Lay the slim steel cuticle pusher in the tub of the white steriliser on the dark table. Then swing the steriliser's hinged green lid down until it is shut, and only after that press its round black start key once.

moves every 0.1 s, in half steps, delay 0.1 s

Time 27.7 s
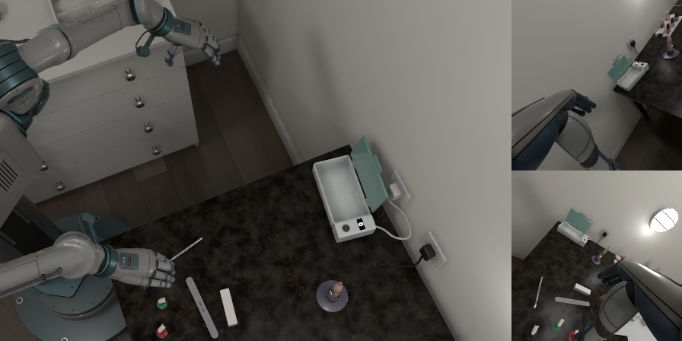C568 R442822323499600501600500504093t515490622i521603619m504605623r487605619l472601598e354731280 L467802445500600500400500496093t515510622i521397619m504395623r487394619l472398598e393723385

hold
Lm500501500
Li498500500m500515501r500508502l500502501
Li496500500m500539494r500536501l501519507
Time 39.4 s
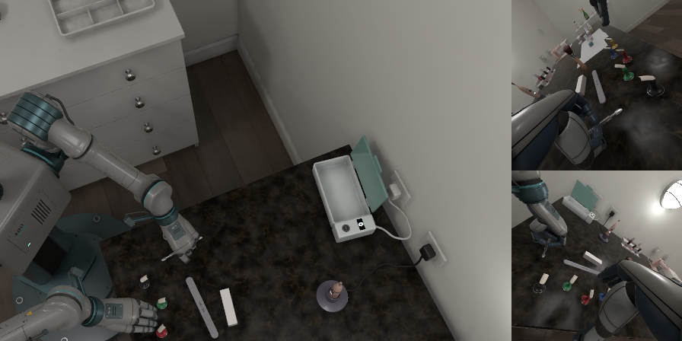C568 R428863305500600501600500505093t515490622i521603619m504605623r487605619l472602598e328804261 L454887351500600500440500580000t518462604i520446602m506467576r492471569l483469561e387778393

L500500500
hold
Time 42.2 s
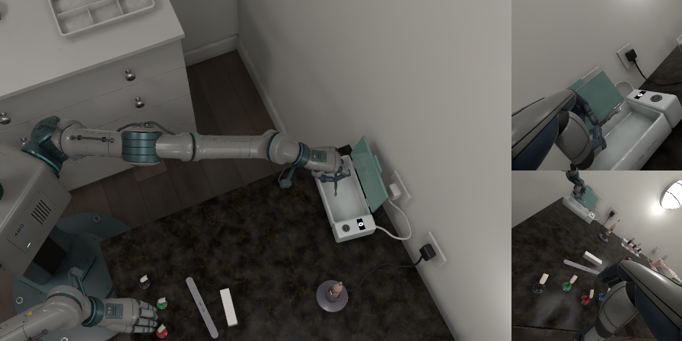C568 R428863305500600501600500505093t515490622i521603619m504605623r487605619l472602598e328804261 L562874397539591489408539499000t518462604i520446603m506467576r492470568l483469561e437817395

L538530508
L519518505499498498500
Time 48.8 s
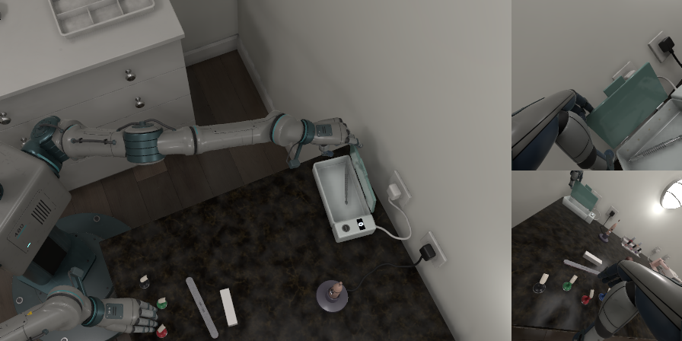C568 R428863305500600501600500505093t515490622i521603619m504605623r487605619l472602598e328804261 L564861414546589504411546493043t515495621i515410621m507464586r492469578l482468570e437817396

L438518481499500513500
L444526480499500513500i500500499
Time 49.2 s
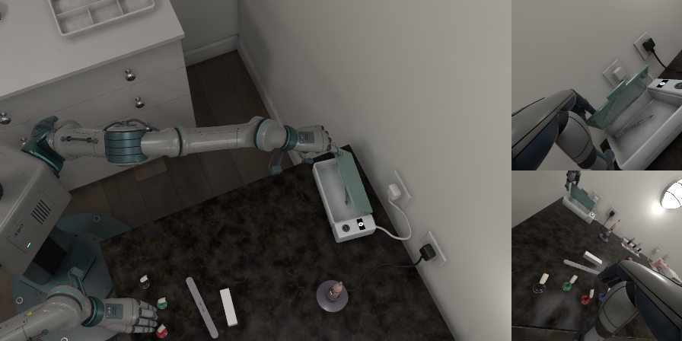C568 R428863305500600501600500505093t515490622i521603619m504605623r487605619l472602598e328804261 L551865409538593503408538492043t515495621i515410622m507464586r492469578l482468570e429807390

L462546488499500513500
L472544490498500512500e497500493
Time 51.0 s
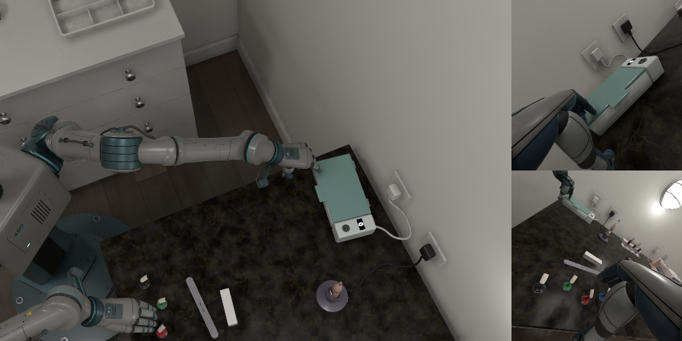C568 R428863305500600501600500505093t515490622i521603619m504605623r487605619l472602598e328804261 L541879404525597502403525492043t515495621i515410622m507464586r492469578l482468570e427808384

L526476433500510500500
L531490420500512500500
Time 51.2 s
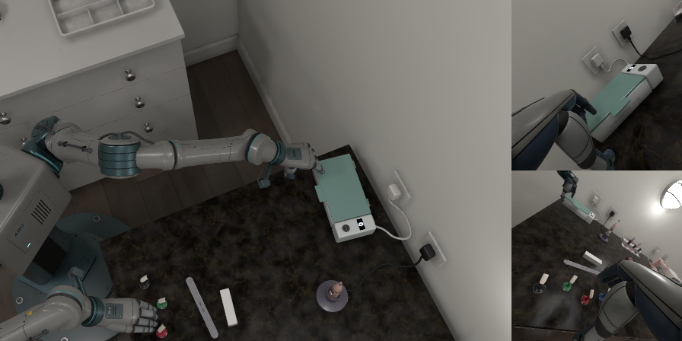C568 R428863305500600501600500505093t515490622i521603619m504605623r487605619l472602598e328804261 L542876401525597501403525494043t515495621i515410622m507464586r492469578l482468570e427808383

L535498414499514498500
L534498412499514498500
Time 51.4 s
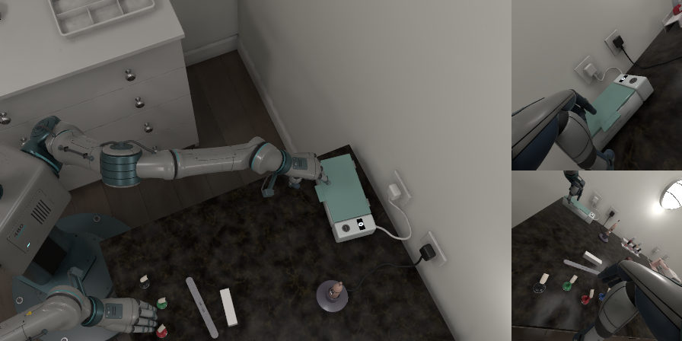C568 R428863305500600501600500505093t515490622i521603619m504605623r487605619l472602598e328804261 L545875392524597501403524499043t515495621i516410622m507464586r492469578l482468570e428813379

L533498413501514497500
L532502417499514498500
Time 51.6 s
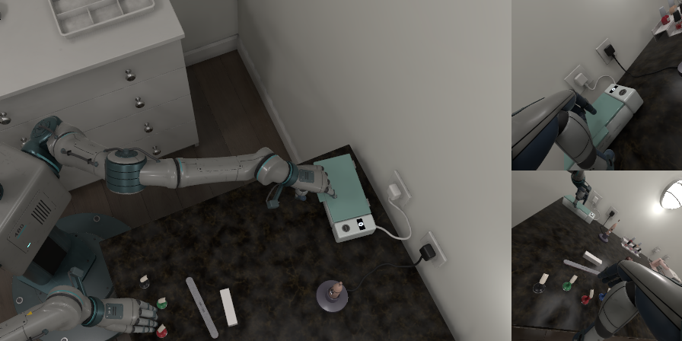C568 R428863305500600501600500505093t515490622i521603619m504605623r487605619l472602598e328804261 L549875383525597499403525504043t515495621i516410622m507464586r492469578l482468570e429818378

L530510427499512498500
L519520453
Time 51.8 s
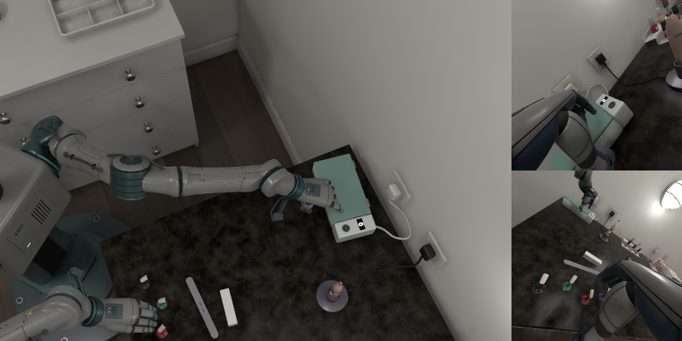C568 R428863305500600501600500505093t515490622i521603619m504605623r487605619l472602598e328804261 L553875373525597498404525509043t515495621i516410622m507464586r492469578l482468570e432824377

L509526479499502498500
L504518494
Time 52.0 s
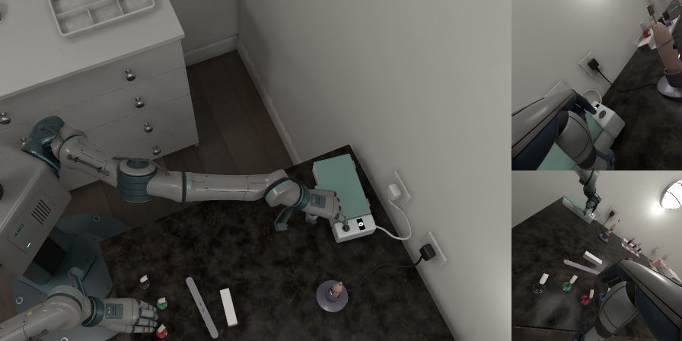C568 R428863305500600501600500505093t515490622i521603619m504605623r487605619l472602598e328804261 L555877367525597498404525512043t515495621i516410622m507464586r492469578l482468570e434828377

hold
hold
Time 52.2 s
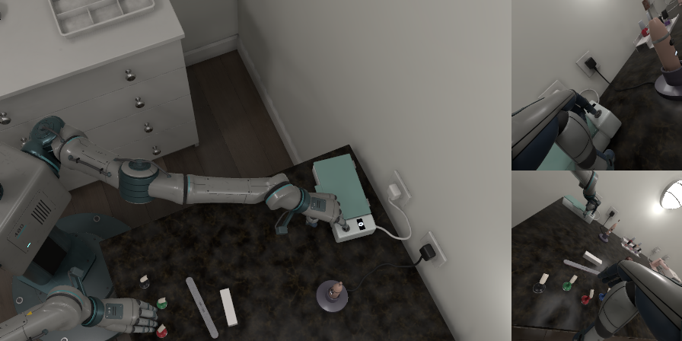C568 R428863305500600501600500505093t515490622i521603619m504605623r487605619l472602598e328804261 L555879366526597497404526512043t515495621i516410622m507464586r492469578l482468570e434830378

hold
L500502500500502500500
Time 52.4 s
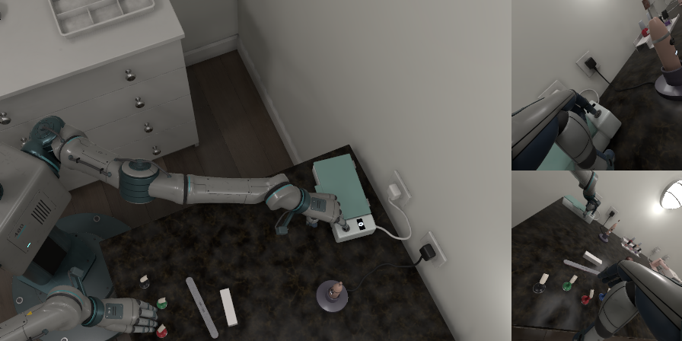C568 R428863305500600501600500505093t515490622i521603619m504605623r487605619l472602598e328804261 L555879366526597497404526512043t515495621i516410622m507464586r492469578l482468570e434830378

L501506497
L500508496
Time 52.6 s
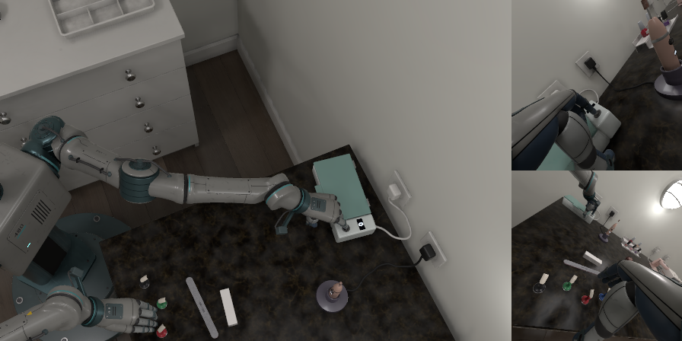C568 R428863305500600501600500505093t515490622i521603619m504605623r487605619l472602598e328804261 L555880366526597497404526513043t515495621i516410622m507464586r492469578l482468570e434830378

L499510498
L499510498
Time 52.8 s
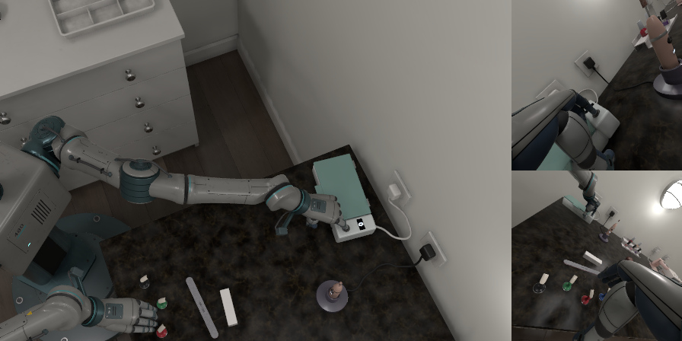C568 R428863305500600501600500505093t515490622i521603619m504605623r487605619l472602598e328804261 L555881366526597497404526513043t515495621i516410622m507464586r492469578l482468570e434830378

L500512500i499500500
L500512500498500501500
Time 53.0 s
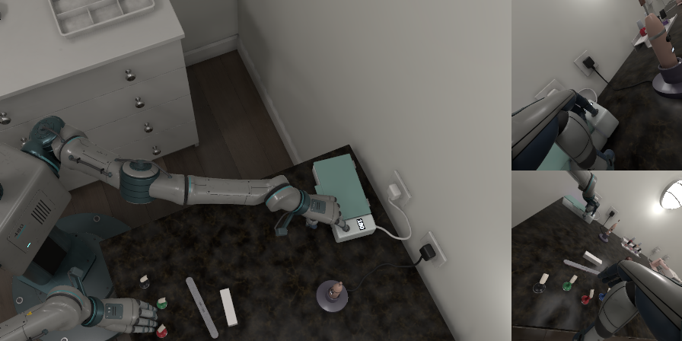C568 R428863305500600501600500505093t515490622i521603619m504605623r487605619l472602598e328804261 L555882366526597497404526513043t515495621i515409621m507464586r492469578l482468570e434831378

L500502500500500500500i500501500
Li500502500
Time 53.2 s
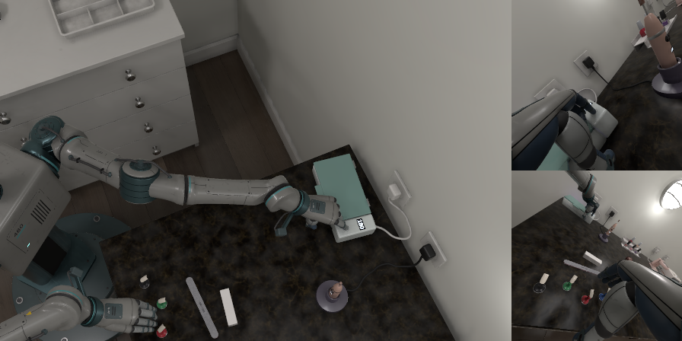C568 R428862305500600501600500505093t515490622i521603619m504605623r487605619l472602598e328804261 L555882366526596496404527513044t515495621i515409621m507464586r492469578l482468570e434831378

hold
hold
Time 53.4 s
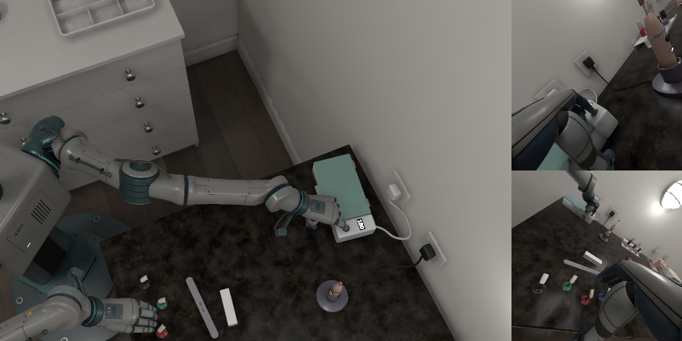C568 R428863305500600501600500505093t515490622i521603619m504605623r487605619l472602598e328804261 L555882365527596497405527513043t515495621i515409621m507464586r492469578l482468570e434831377

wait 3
Li501502500
L501502502498500501500e505488513
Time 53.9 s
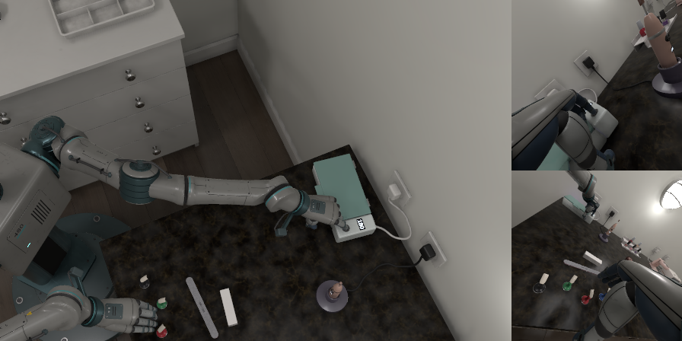C568 R428863305500600501600500505093t515490622i521603619m504605623r487605619l472602598e328804261 L555882366526596497404527513043t515495621i515409621m507464586r492469578l482468570e434831377

Li501503500e506480519
hold
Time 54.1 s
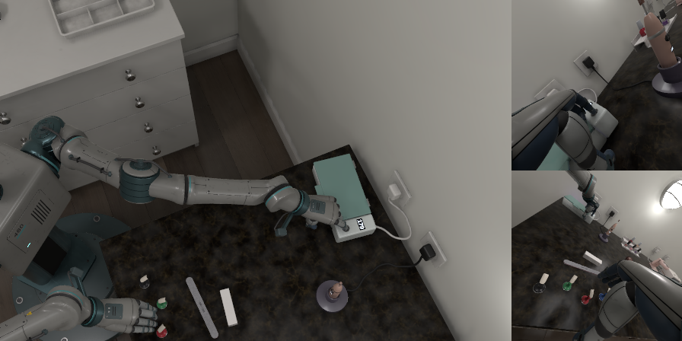C568 R428863305500600501600500505093t515490622i521603619m504605623r487605619l472602598e328804261 L555882366526596497404527513043t515495621i515409621m507464586r492469578l482468570e435830379

L500494500e502488510
L499472498e499480509
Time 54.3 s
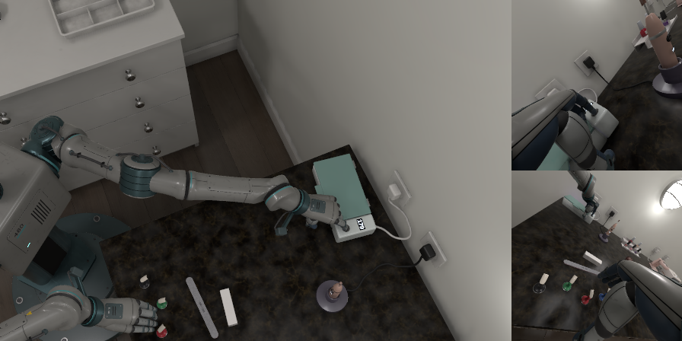C568 R428862305500600501600500505093t515490622i521603619m504605623r487605619l472602598e328804261 L555882366527596496405527513043t515495621i516410621m507464586r492469578l482468570e435828380

L493450499i499502501
L479432502i499499500
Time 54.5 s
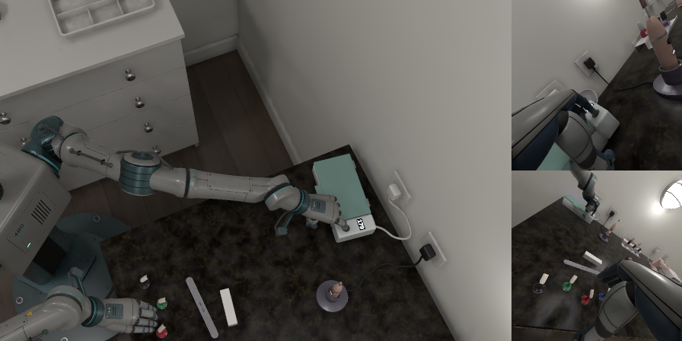C568 R428863305500600501600500505093t515490622i521603619m504605623r487605619l472602598e328804261 L556879366526596496404527513042t515495621i516411621m507464586r492469578l482468570e435826381

L463426505
L444430506
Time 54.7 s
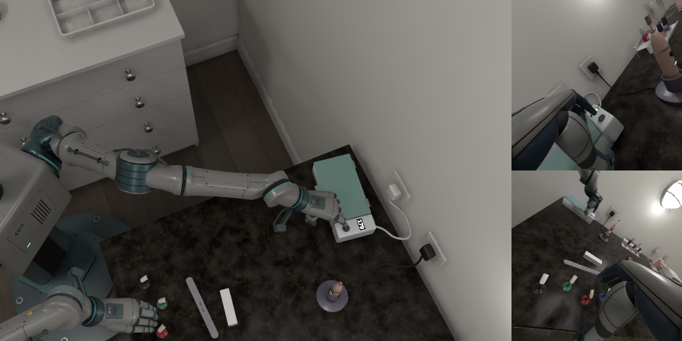C568 R428863305500600501600500505093t515490622i521603619m504605623r487605619l472602598e328803261 L554873366526596496404527513042t515495621i515411621m507464586r492469578l482468570e433821380

L432442509i500499500
L428450511e435424495
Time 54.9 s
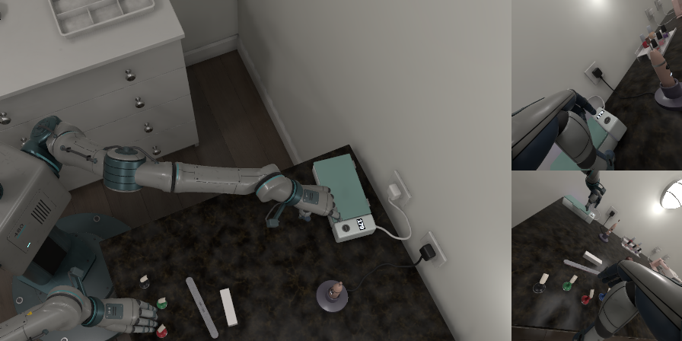C568 R428863305500600501600500505093t515490622i521603619m504605623r487605619l472602598e328803261 L546863367527596496405527513043t515495621i515411621m507464586r492469578l482468570e423808377

L437458511e443436504
L455470506e458458504
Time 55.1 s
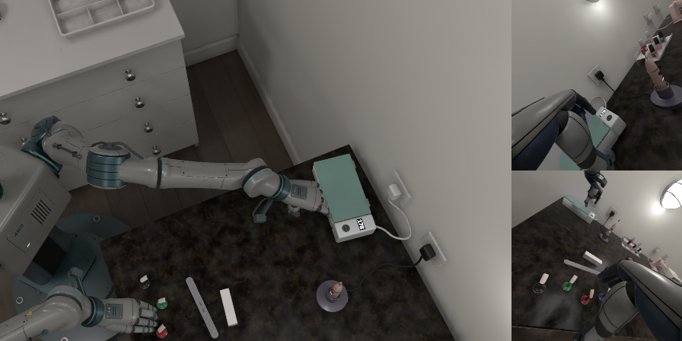C568 R428863305500600501600500505093t515490622i521603619m504605623r487605619l472602598e328804261 L540859368527596496405527512043t515495621i515410621m507464586r492469578l482468570e419804377

L473482503
hold
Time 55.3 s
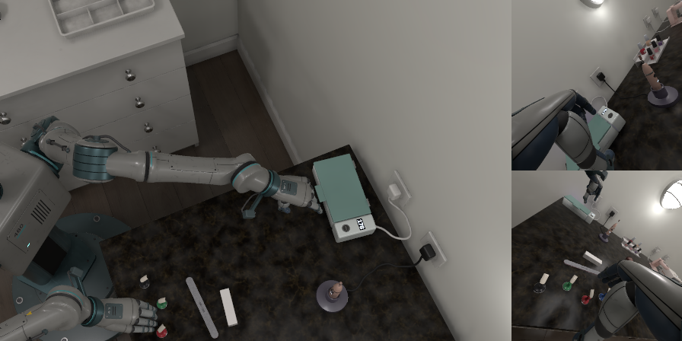C568 R428863305500600501600500505093t515490622i521603619m504605623r487605619l472602598e328804261 L535855369527596496405527512043t515495621i515410621m507464586r492469578l482468570e414799378

L498498501501502502500
hold
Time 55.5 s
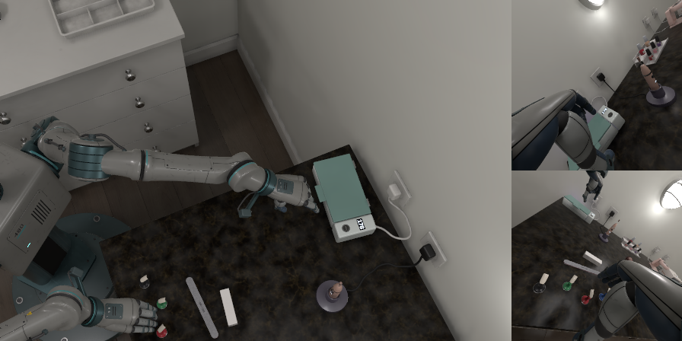C568 R428863305500600501600500505093t515490622i521603619m504605623r487605619l472602598e328804261 L533854369527596496405527513043t515495621i515410621m507464586r492469578l482468570e413798377

hold
hold
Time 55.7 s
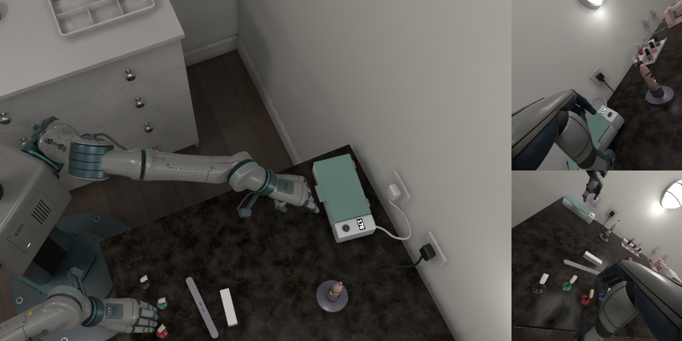C568 R428863305500600501600500505093t515490622i521603619m504605623r487605619l472602598e328804261 L533854369526596496404526513043t515495621i515410621m507464586r492469578l482468570e413798378

hold
hold
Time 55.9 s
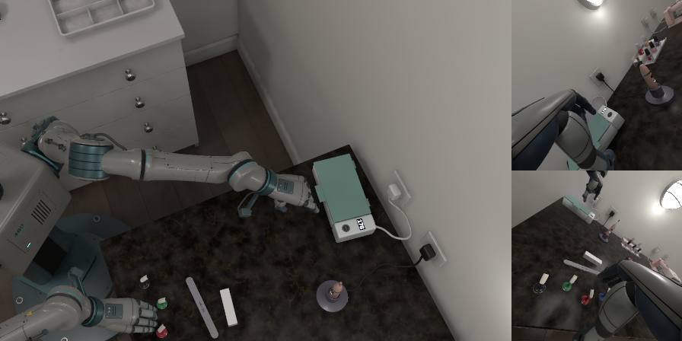C568 R428863305500600501600500505093t515490622i521603619m504605623r487605619l472602598e328804261 L533854369526597496404526513043t515495621i515410621m507464586r492469578l482468570e413798378

hold
hold
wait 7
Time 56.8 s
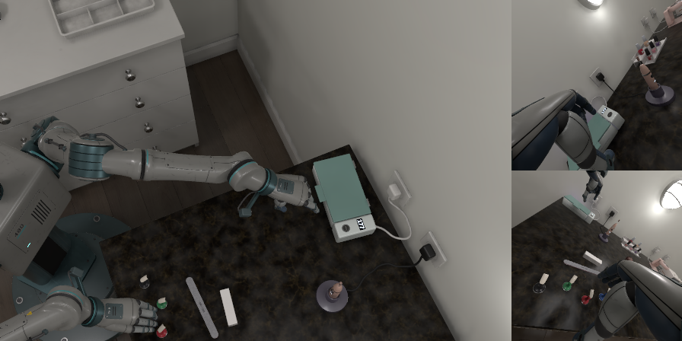C568 R428863305500600501600500505093t515490622i521603619m504605623r487605619l472602598e328804261 L533854369526597496404526513043t515495621i515410621m507464586r492469578l482468570e413798378

done
